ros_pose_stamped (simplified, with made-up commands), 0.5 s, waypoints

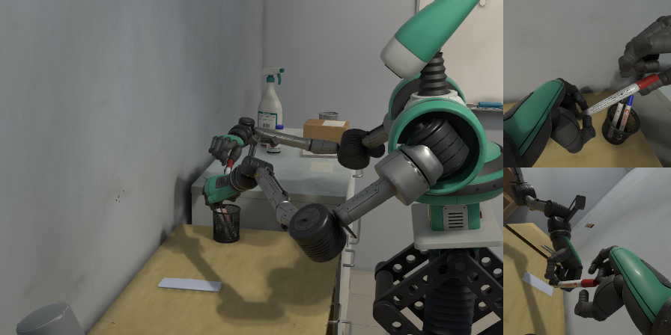R 576 -173 218, 18 69 -70, -1 72 70, 19, tips 17 23 107, 17 70 108, 6 44 74, -10 40 66, -21 39 60. L 568 -121 149, 7 -66 -75, -100 -7 -3, 0, tips 17 -36 105, 19 -57 107, 6 -43 71, -11 -38 105, -20 -39 57. Camera 162 1657 753, 17 -95 -27, -98 -18 1
right_pose: {position: {x: 0.5759, y: -0.1729, z: 0.2177}, orientation: {x: 0.028, y: 0.923, z: 0.375, w: 0.088}}
right_gripper: {position: 0.0187}
right_thumb: {thumb_x: 0.0173, thumb_y: 0.0233, thumb_z: 0.1067}
right_index: {index_x: 0.0168, index_y: 0.0701, index_z: 0.1079}
right_middle: {middle_x: 0.0064, middle_y: 0.0438, middle_z: 0.0737}
right_ring: {ring_x: -0.0097, ring_y: 0.0404, ring_z: 0.0658}
right_little: {little_x: -0.0211, little_y: 0.0394, little_z: 0.0596}
left_pose: {position: {x: 0.5682, y: -0.1208, z: 0.1489}, orientation: {x: 0.679, y: -0.643, z: 0.269, w: 0.232}}
left_gripper: {position: 0.0000}
left_thumb: {thumb_x: 0.0171, thumb_y: -0.0362, thumb_z: 0.1047}
left_index: {index_x: 0.0189, index_y: -0.0571, index_z: 0.1068}
left_middle: {middle_x: 0.0063, middle_y: -0.0434, middle_z: 0.0711}
left_ring: {ring_x: -0.0106, ring_y: -0.0384, ring_z: 0.1046}
left_little: {little_x: -0.0204, little_y: -0.0391, little_z: 0.0575}

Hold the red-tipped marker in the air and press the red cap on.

right_pose: {position: {x: 0.5772, y: -0.1379, z: 0.1882}, orientation: {x: 0.028, y: 0.922, z: 0.375, w: 0.089}}
right_gripper: {position: 0.0192}
right_thumb: {thumb_x: 0.0173, thumb_y: 0.0225, thumb_z: 0.1066}
right_index: {index_x: 0.0175, index_y: 0.0702, index_z: 0.1079}
right_middle: {middle_x: 0.0065, middle_y: 0.0439, middle_z: 0.0737}
right_ring: {ring_x: -0.0098, ring_y: 0.0403, ring_z: 0.0658}
right_little: {little_x: -0.0216, little_y: 0.0396, little_z: 0.0590}
left_pose: {position: {x: 0.5681, y: -0.1208, z: 0.1491}, orientation: {x: 0.679, y: -0.643, z: 0.269, w: 0.232}}
left_thumb: {thumb_x: 0.0202, thumb_y: -0.0523, thumb_z: 0.0951}
left_index: {index_x: 0.0224, index_y: -0.0411, index_z: 0.0954}
left_middle: {middle_x: 0.0063, middle_y: -0.0434, middle_z: 0.0710}
left_ring: {ring_x: -0.0102, ring_y: -0.0381, ring_z: 0.1038}
